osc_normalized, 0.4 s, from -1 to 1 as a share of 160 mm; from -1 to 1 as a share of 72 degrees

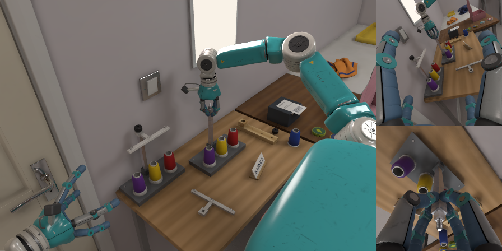R 558 -338 198, 0 -3 -100, -10 -99 3, 7, tips 0 -9 122, 8 0 123, 0 12 122, -12 0 122. L 461 245 325, 5 -99 -11, -94 -9 33, 126, tips 0 73 123, 73 0 123, 0 -73 123, -73 0 123. Base. Camera 5 450 821, 53 -62 -58, -79 -61 -5

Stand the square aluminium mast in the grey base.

[-0.007, -0.002, -0.104, 0.000, 0.000, 0.000, 1.00, 0.000, 0.000, 0.000, 0.000, 0.000, 0.000, 0.000, 0.000, 0.000, 0.000, 0.000, 0.000, -0.002, 0.000, 0.001, 0.000, 0.000, 0.000, -1.00, 0.000, 0.000, 0.000, 0.000, 0.000, 0.000, 0.000, 0.000, 0.000, 0.000, 0.000, 0.000, 0.000, 0.000, 0.000]
